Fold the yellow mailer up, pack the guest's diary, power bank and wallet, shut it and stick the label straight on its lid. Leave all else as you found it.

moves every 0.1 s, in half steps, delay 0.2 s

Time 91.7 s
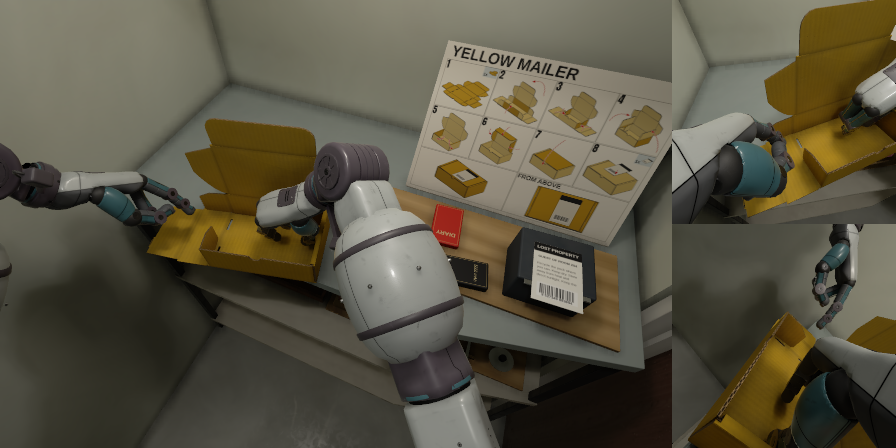C554 R474642346501598518401498516023t521528653i522588655m509555593e535613234 L415628337538588471475479405000t544405618i540364650m507450580e355624232

L547538569501504502500i500499500
L570522535501506502500
Rt507498501 L557508509503506501500
hold
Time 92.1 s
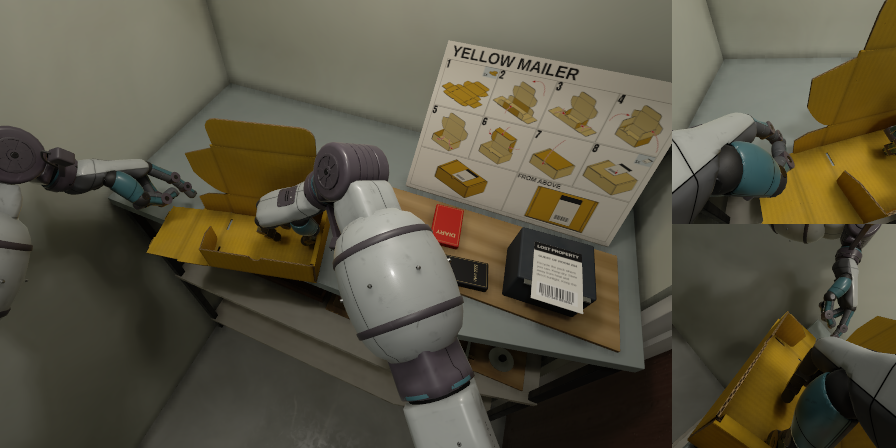C554 R474643347501598518401498516023t522527653i522588655m509555593e535613234 L413636354542586471479478405000t544405618i540364649m507450580e359621240

hold
hold
hold
L503502501
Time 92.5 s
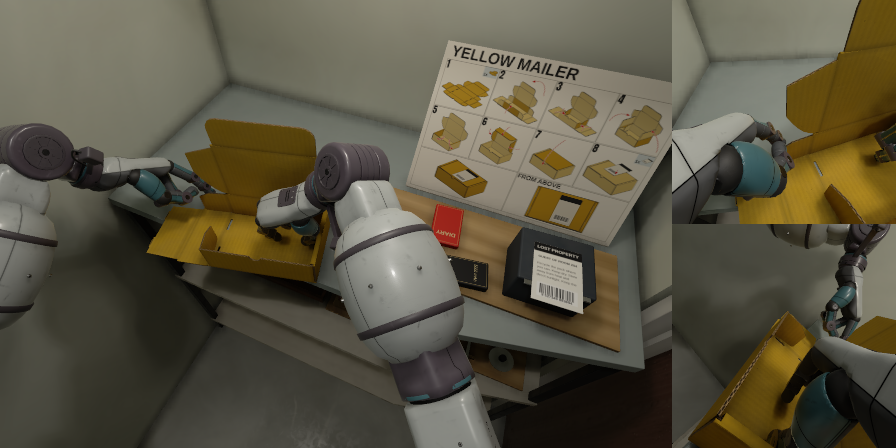C554 R474643347501598518401498516023t521528653i522588655m509555593e535613235 L421637354541586471477479405000t544405618i540364650m507450580e363621242

hold
L503504501
L503504501
hold
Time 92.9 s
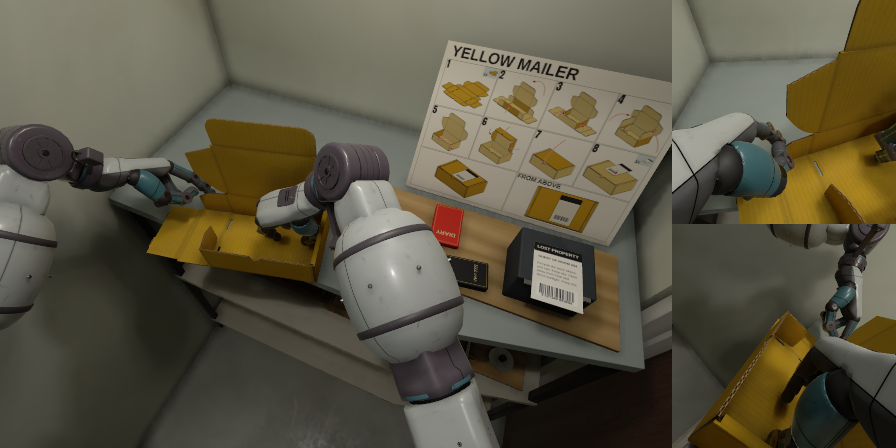C554 R474642347501598518401498516023t522528653i522588655m509555593e535613234 L421637354541586471477479405000t544405618i540364650m507450580e363621242

hold
L501502497
L499502471504502501500
L501502441509504501500
